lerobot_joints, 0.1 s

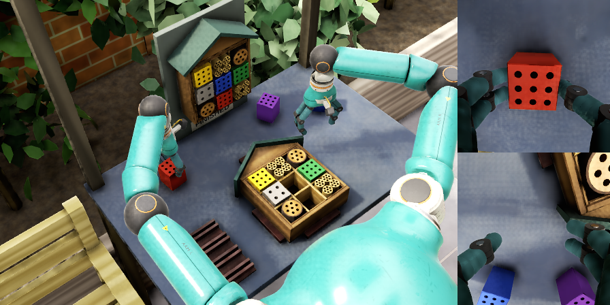R joints 108 90 -69 105 104 -93 -28, 489 -333 108, -1 1 -100, 36 93 0, 71, tips 0 -45 145, 12 43 147, -12 43 146. L joints 121 34 -81 49 -80 88 -133, 657 61 71, 1 -6 -100, -100 -10 -1, 49, tips 0 33 145, 12 -33 147, -12 -33 146. Torso joints 374. Base. Camera -215 451 1222, 54 -36 -76, -61 -79 -5
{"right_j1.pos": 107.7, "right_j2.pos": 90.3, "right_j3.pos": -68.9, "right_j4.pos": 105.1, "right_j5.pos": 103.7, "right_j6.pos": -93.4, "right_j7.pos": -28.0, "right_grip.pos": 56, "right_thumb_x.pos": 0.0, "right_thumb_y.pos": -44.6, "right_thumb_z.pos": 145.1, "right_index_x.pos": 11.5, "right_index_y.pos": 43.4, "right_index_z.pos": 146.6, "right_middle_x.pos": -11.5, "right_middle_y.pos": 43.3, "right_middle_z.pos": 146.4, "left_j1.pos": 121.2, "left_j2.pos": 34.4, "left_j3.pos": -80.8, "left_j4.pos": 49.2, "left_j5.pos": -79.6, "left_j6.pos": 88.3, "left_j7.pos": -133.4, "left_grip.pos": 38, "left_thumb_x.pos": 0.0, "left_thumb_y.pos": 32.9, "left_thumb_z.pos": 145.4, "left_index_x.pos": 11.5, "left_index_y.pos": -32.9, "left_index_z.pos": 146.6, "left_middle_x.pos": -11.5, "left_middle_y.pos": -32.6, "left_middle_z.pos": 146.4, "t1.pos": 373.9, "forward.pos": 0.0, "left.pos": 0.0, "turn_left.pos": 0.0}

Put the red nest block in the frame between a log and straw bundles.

{"right_j1.pos": 108.4, "right_j2.pos": 88.8, "right_j3.pos": -71.2, "right_j4.pos": 93.0, "right_j5.pos": 102.0, "right_j6.pos": -93.8, "right_j7.pos": -29.7, "right_grip.pos": 57, "right_thumb_x.pos": 0.0, "right_thumb_y.pos": -44.9, "right_thumb_z.pos": 145.1, "right_index_x.pos": 11.5, "right_index_y.pos": 43.6, "right_index_z.pos": 146.6, "right_middle_x.pos": -11.5, "right_middle_y.pos": 43.7, "right_middle_z.pos": 146.4, "left_j1.pos": 123.4, "left_j2.pos": 36.3, "left_j3.pos": -80.0, "left_j4.pos": 55.5, "left_j5.pos": -78.8, "left_j6.pos": 89.8, "left_j7.pos": -128.3, "left_grip.pos": 27, "left_thumb_x.pos": 0.0, "left_thumb_y.pos": 15.3, "left_thumb_z.pos": 140.7, "left_index_x.pos": 11.5, "left_index_y.pos": -18.0, "left_index_z.pos": 143.7, "left_middle_x.pos": -11.5, "left_middle_y.pos": -17.8, "left_middle_z.pos": 143.5, "t1.pos": 372.8, "forward.pos": 0.0, "left.pos": 0.0, "turn_left.pos": 0.0}
